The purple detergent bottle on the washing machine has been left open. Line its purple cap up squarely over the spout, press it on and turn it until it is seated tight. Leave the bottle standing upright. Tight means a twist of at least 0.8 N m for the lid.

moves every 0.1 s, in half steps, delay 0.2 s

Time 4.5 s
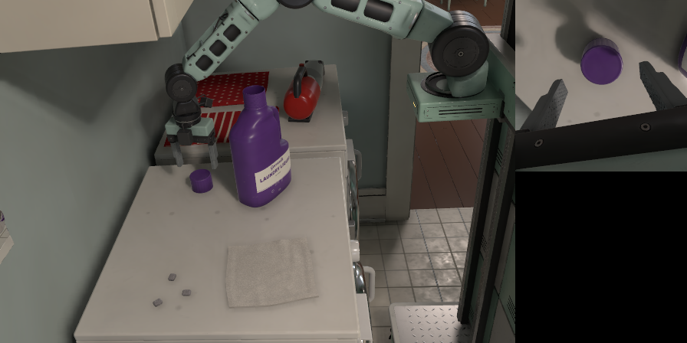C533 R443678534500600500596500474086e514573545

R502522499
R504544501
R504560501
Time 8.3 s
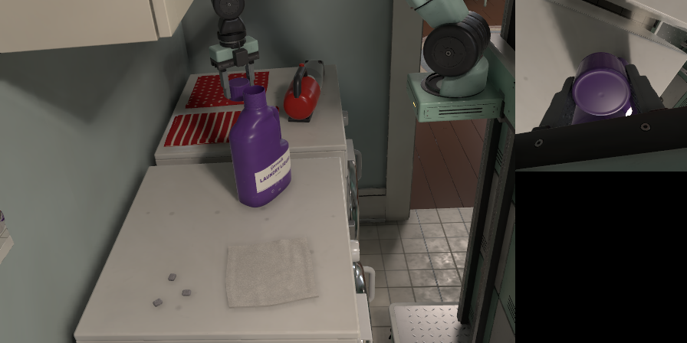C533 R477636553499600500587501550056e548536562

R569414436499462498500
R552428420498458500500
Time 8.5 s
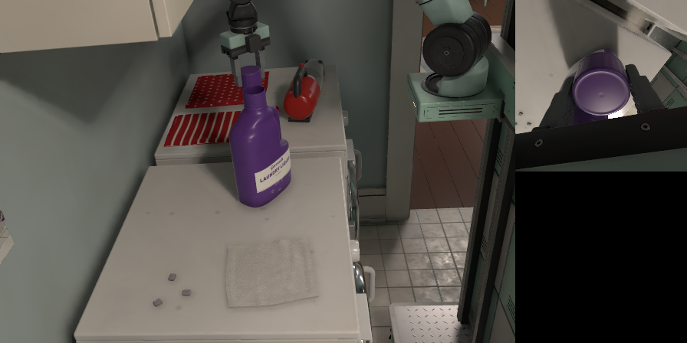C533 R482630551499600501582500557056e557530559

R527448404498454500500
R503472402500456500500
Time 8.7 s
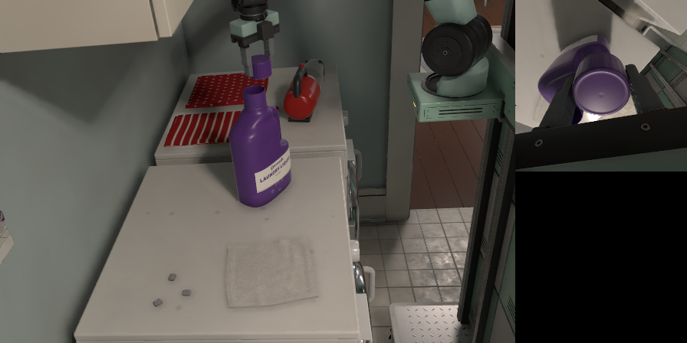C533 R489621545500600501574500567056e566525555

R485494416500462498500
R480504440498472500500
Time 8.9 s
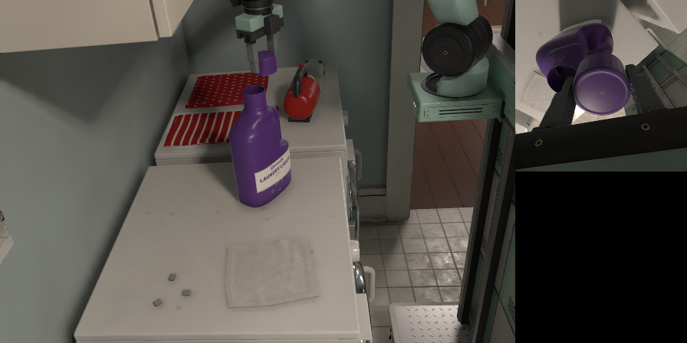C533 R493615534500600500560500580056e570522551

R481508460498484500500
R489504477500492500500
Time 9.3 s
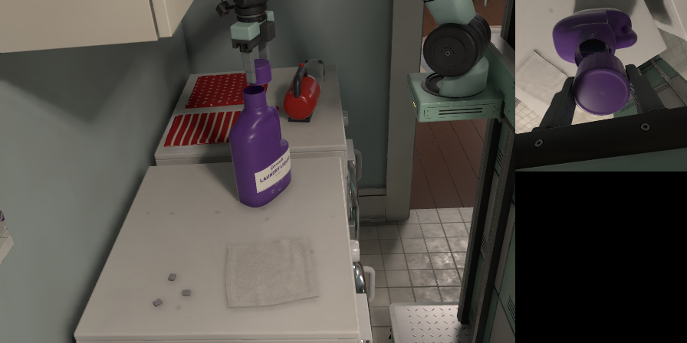C533 R489616524500600500546500589056e564524550

R502500500500500502500
hold
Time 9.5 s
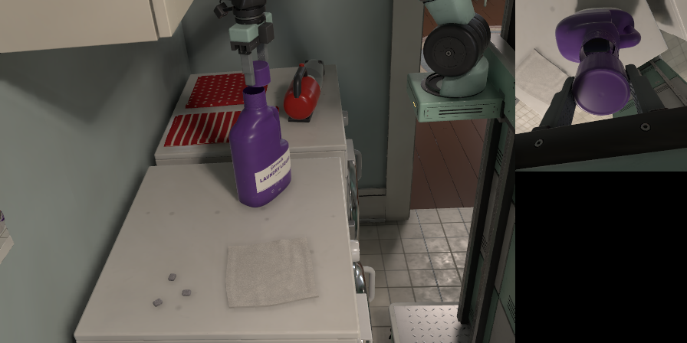C533 R489616523501600500545500589056e563525550

hold
hold
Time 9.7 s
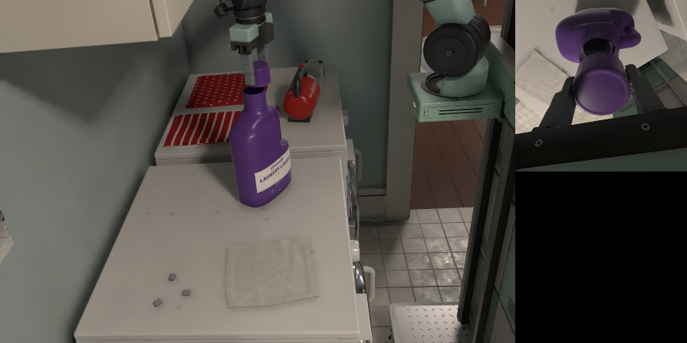C533 R489616523500600500545500589056e563525550

R495502503
R488506505
R486512507
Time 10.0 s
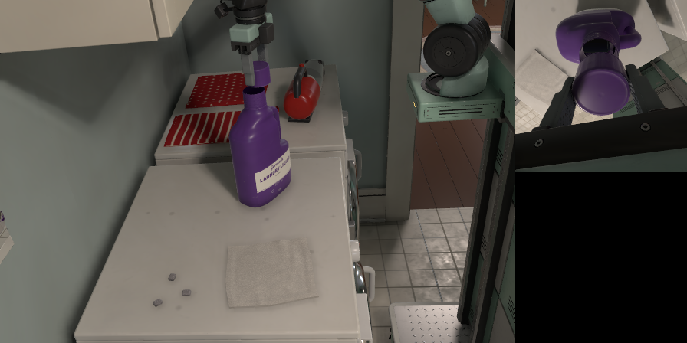C533 R489616523500600500545500589056e563525550

R488514505
R493514502
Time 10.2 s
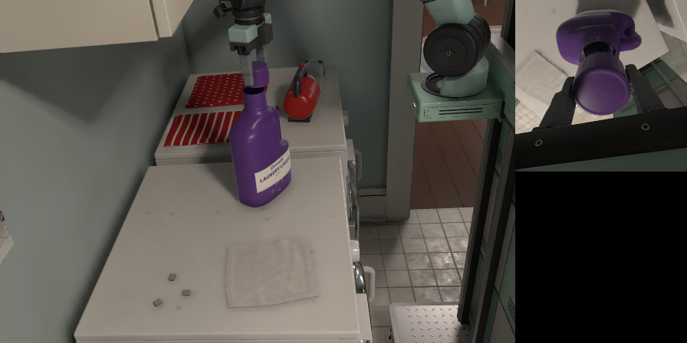C533 R488617523500600500545500589056e562526551

R498512500
hold
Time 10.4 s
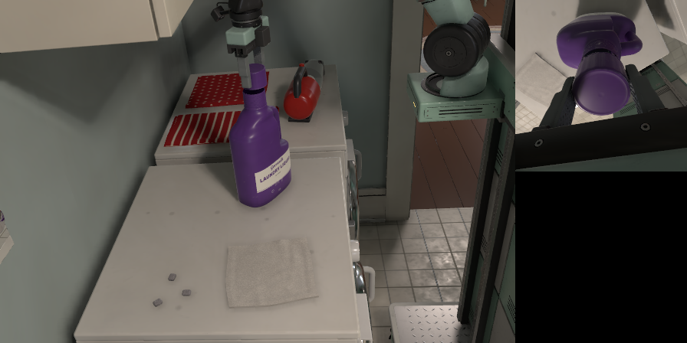C533 R486619524500600500545500589056e560527551

hold
hold
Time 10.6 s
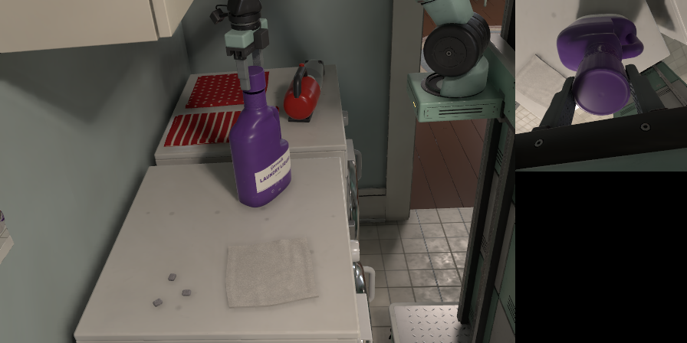C533 R486620524500600500545500589056e559527552

R502502500
R502506500
R502512500
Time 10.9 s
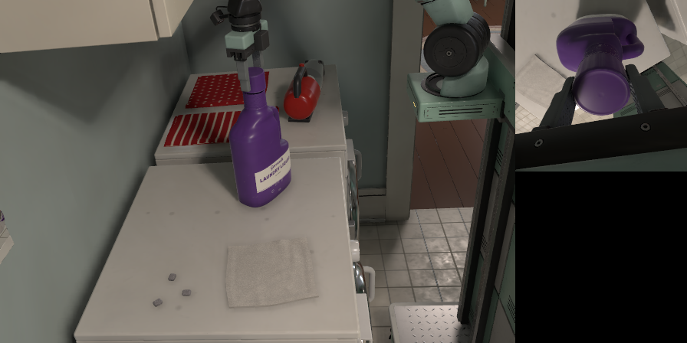C533 R486620524500600500545500589056e559527552

R502518499
R502526499
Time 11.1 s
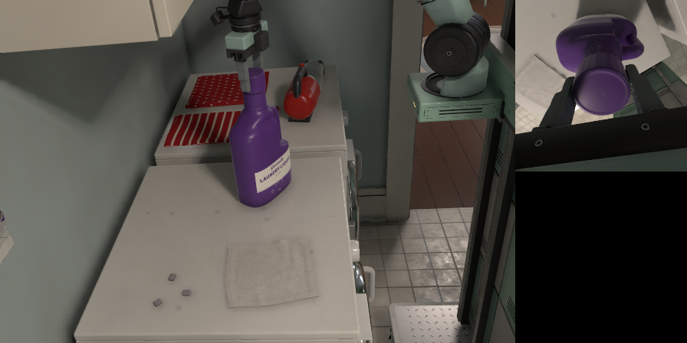C533 R486621525500600500545500589056e559527552

R502532499
R502532499
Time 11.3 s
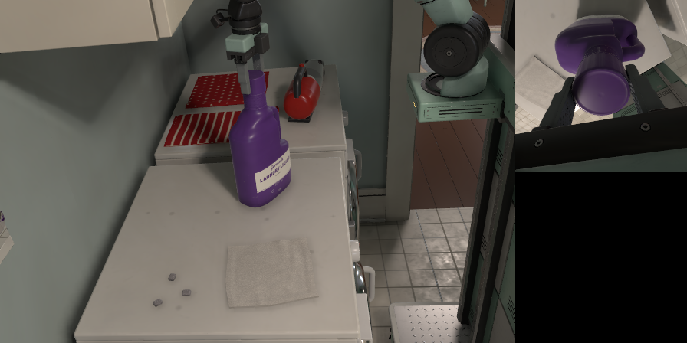C533 R486623525500600500545500589056e558528552

R502530499
R502524499
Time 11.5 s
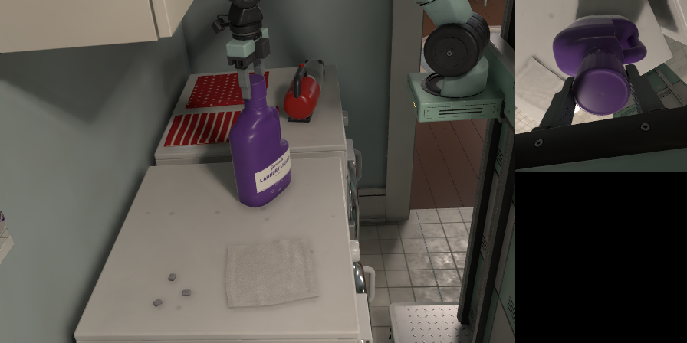C533 R486626525500600500545500589056e557528552

R502516499500504500500
R502510499500528500500
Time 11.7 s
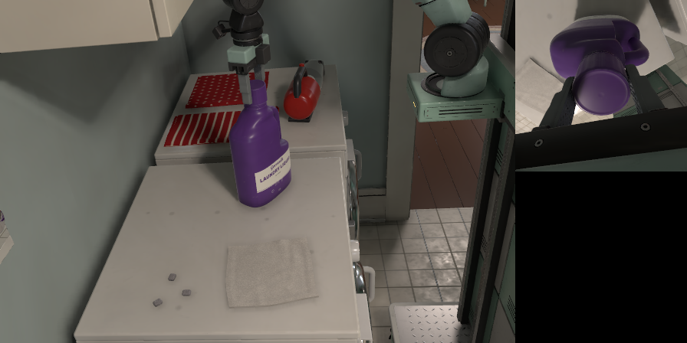C533 R486629525500600500545500589056e555529553

R502510499500558500500
R502510499500592500500
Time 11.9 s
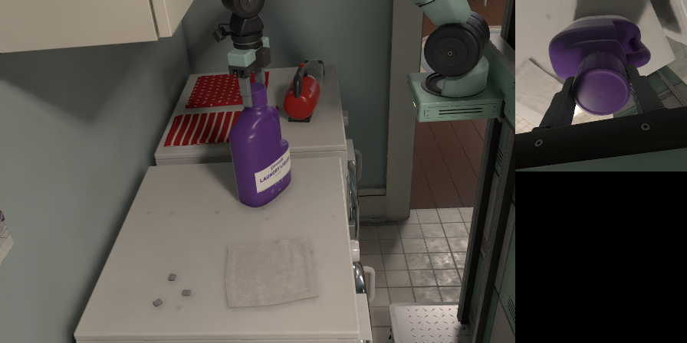C533 R486630525500600500546500589056e555530553

R502510499500614500500
R502510499500628500500
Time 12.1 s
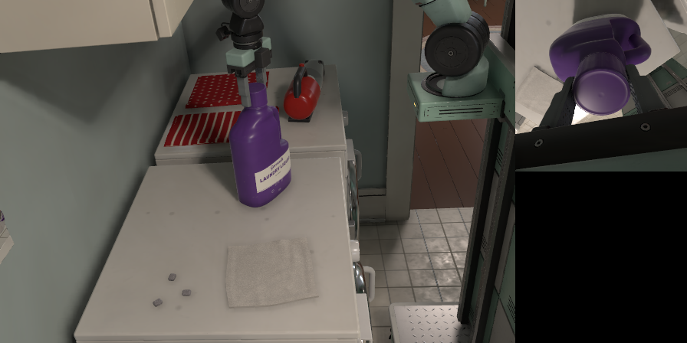C533 R486630525500600500554500584056e555529551

R502510499500630500500
R502512499500632500500
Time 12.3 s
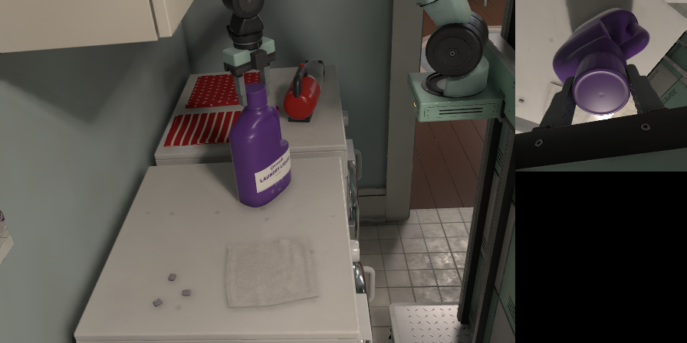C533 R486630525500600500584500555056e555528548

R502512499500630500500
R502512499500630500500
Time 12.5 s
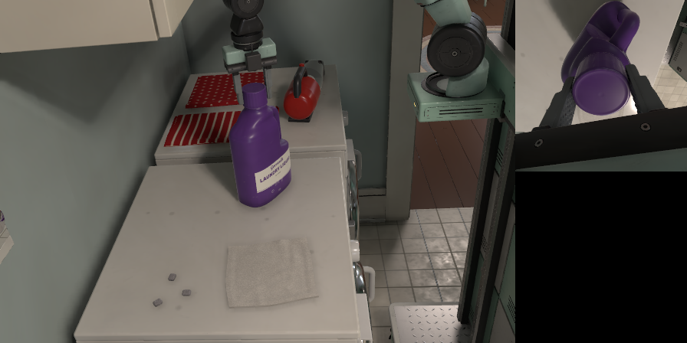C533 R486630525500600500599500515056e556528545

R502512499500630500500
R502512499500630500500
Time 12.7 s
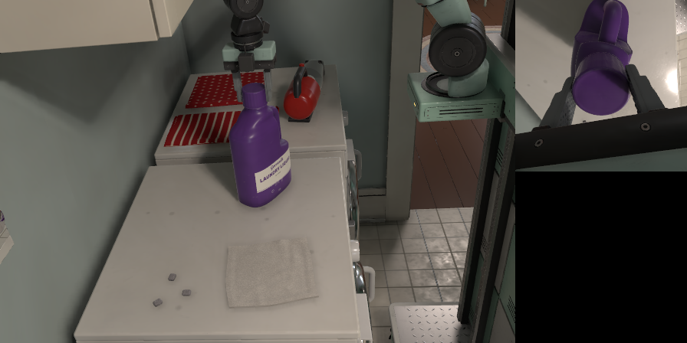C533 R486630525500600500596500472056e556527542

R502512499500630500500
R502512499500630500500
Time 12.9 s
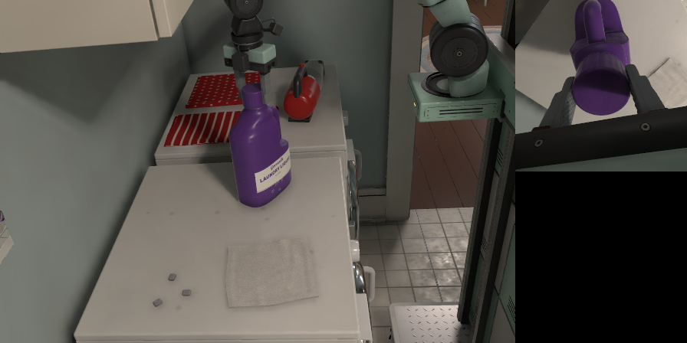C533 R486630525500600500576500435056e557527539

R502512499500630500500
R502512499500632500500
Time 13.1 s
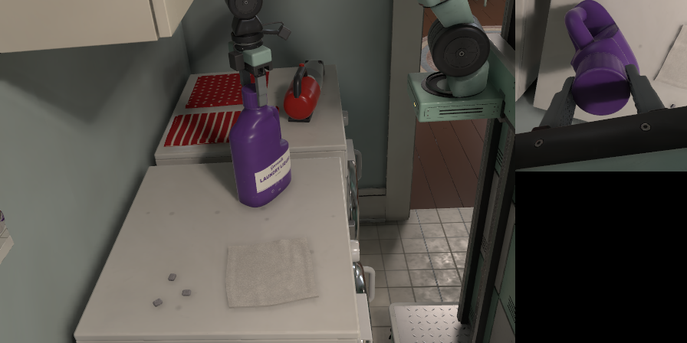C533 R486630525500600500543500410056e557526537

R502512499500630500500
R502512499500630500500
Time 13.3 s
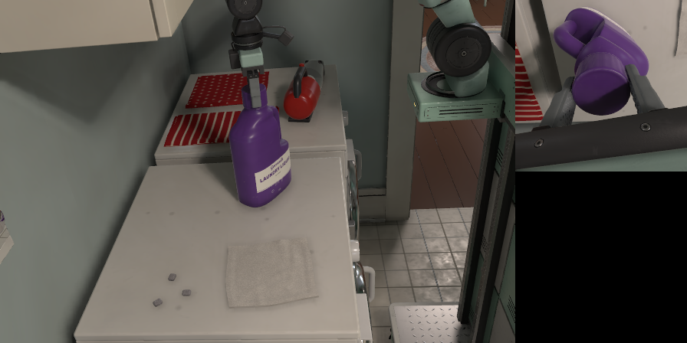C533 R486630524500600500512500401056e557526534

R502512500500630500500
R502512500500632500500
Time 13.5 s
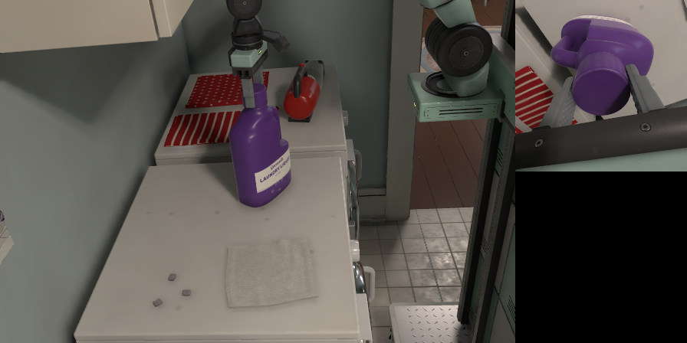C533 R486630524500600500460500408056e557526532

R502512500500628500500e496504483
R502512500500608500500
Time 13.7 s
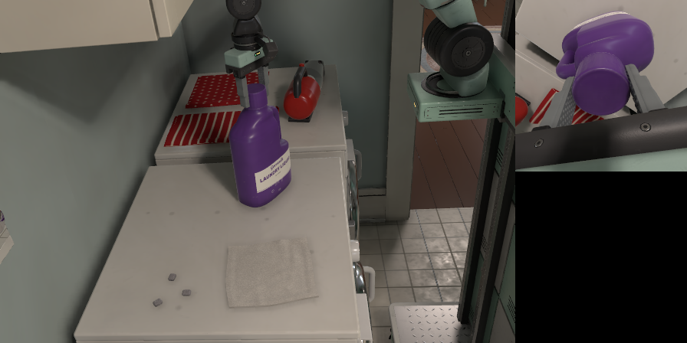C533 R486631524500600500426500433056e558526529

R502510500500580500500
R502510500500546500500
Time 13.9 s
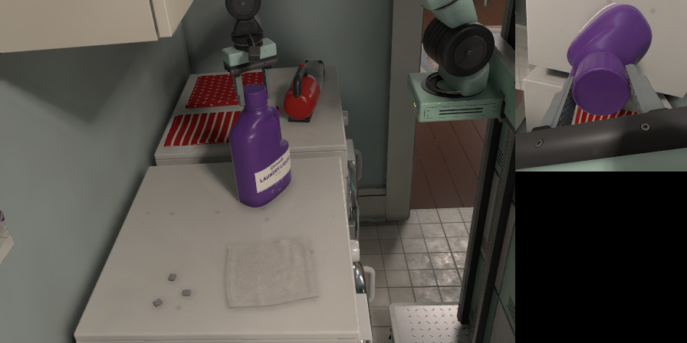C533 R486631524500600500405500470056e558526527

R502510500500520500500
hold
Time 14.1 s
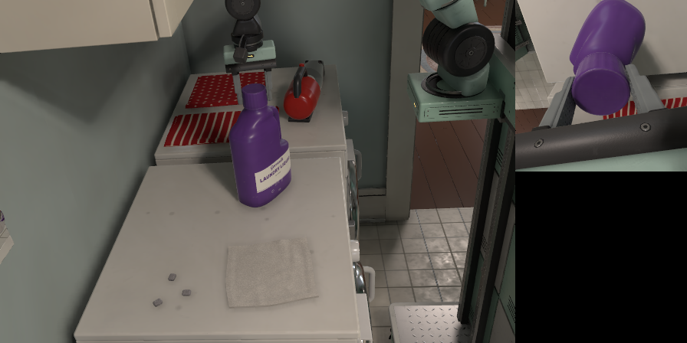C533 R486631524500600500400500498056e558526526

hold
R502510499500502500514
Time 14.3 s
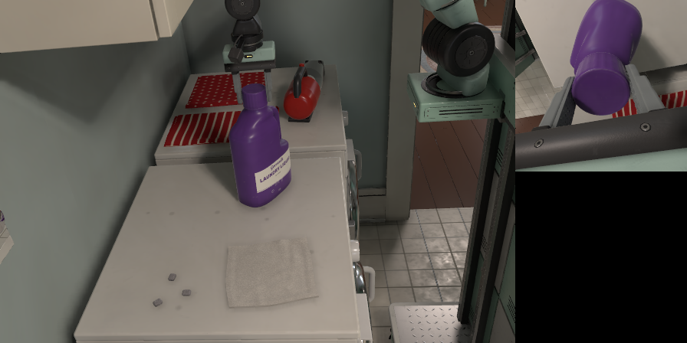C533 R486631524500600500400500505056e558526526

hold
hold
hold
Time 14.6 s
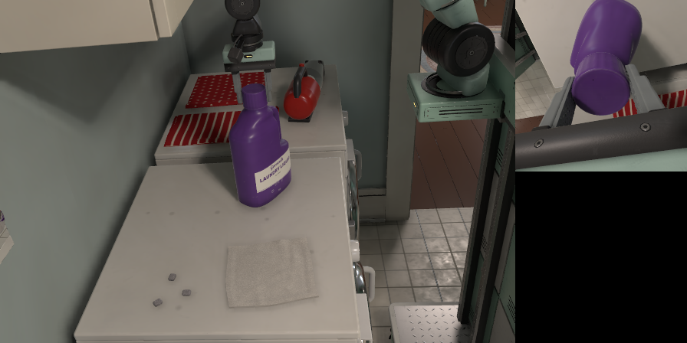C533 R486631524500600500400500506056e558526526

R502498500
R502474500
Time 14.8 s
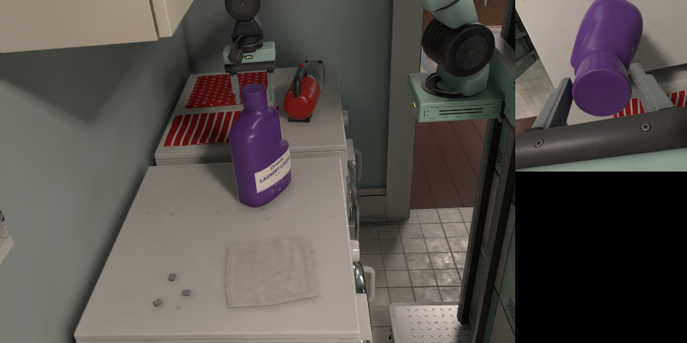C533 R486632524500600500400500506070e557526526

R502454500
R500444498
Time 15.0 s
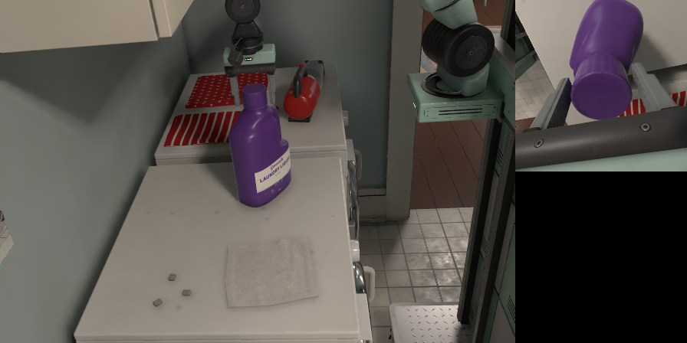C533 R486632524500600500400500506070e557527526

R502450499
R502468499
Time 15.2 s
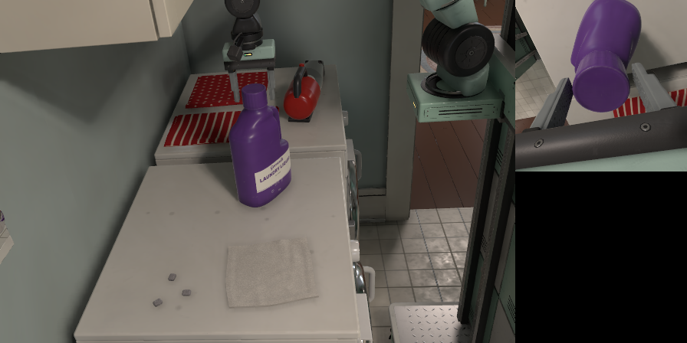C533 R486628525500600500400500507070e559525526

hold
hold
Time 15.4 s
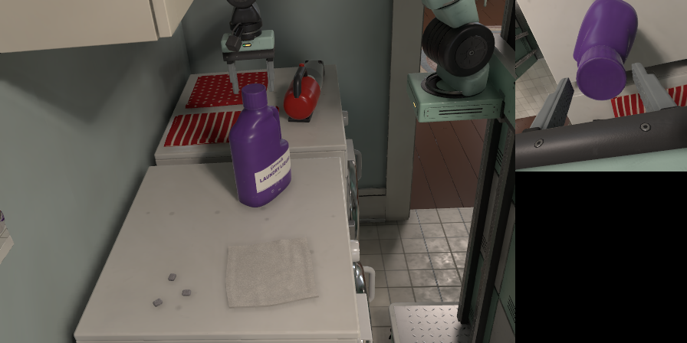C533 R486624524500600500400500507070e561524526

hold
hold
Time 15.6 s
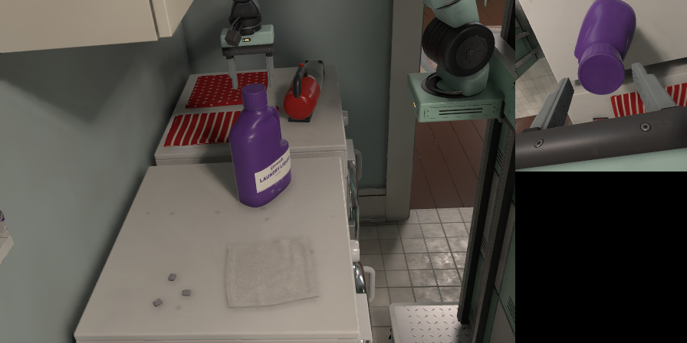C533 R486622524500600500400500507070e562524527

hold
R502500499
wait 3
R500500498500500500472
hold
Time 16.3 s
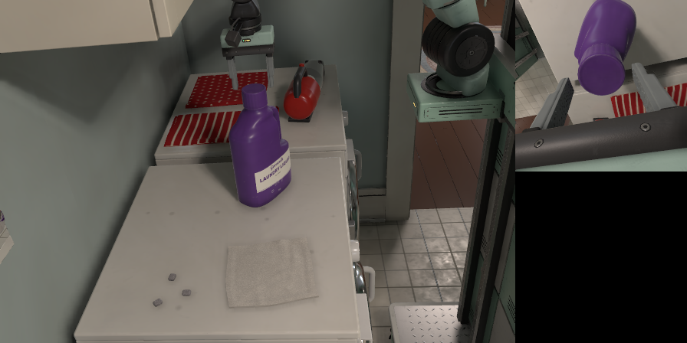C533 R486622524500600500400500507070e562524527

hold
hold
hold
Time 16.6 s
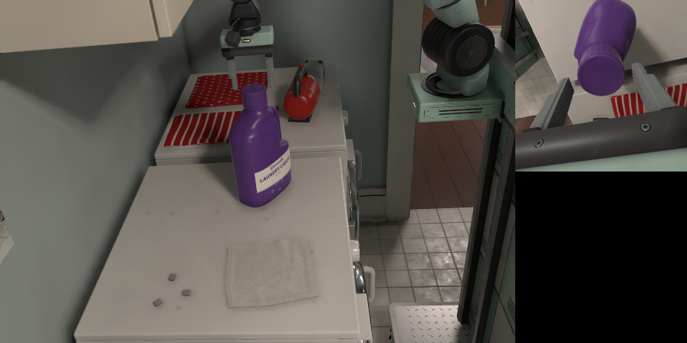C533 R486622524500600500400500507070e562524526

hold
R502500500
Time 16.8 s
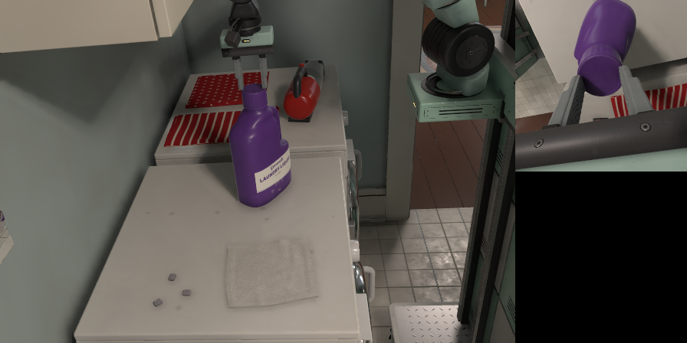C533 R486622524500600500400500507042e562524526

R502506500
R502514500
R502520499
R502528499
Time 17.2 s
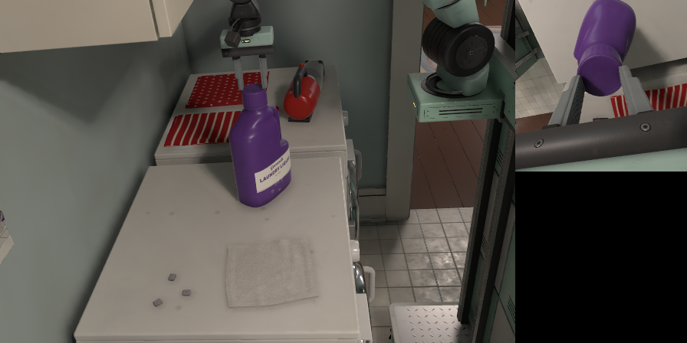C533 R486622524500600500400500507042e561524526

R502536499
R502540499500506498500
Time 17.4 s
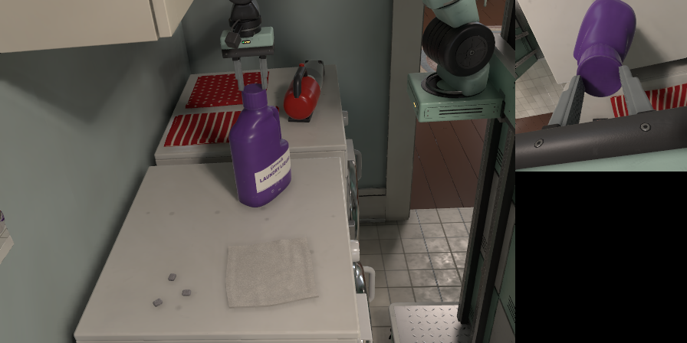C533 R486623524500600500400500507042e561524526

R502542499500514498500
R502542499500524500500
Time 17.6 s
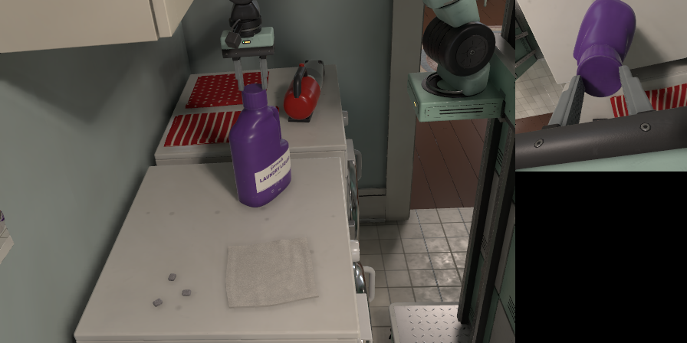C533 R486623524500600500400500507042e561524526

R502542499500534500500
R502544499500536498500
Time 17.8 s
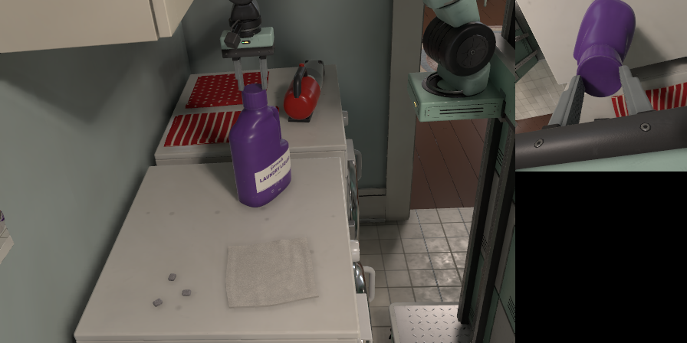C533 R486623524500600500400500510042e561524526

R502544499500536498500
R502544499500532500500
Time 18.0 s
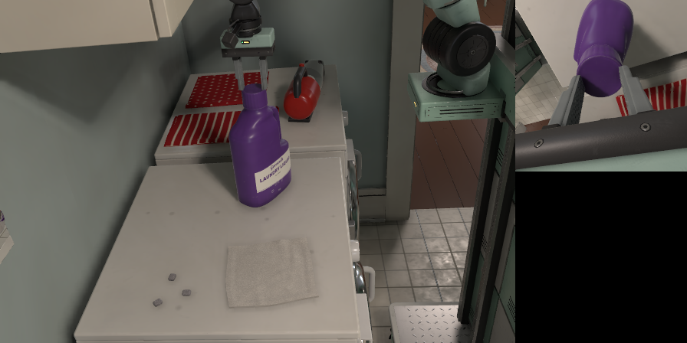C533 R486623524499600500402499518042e561524526

R504542501500528500500
R504544501500524498500
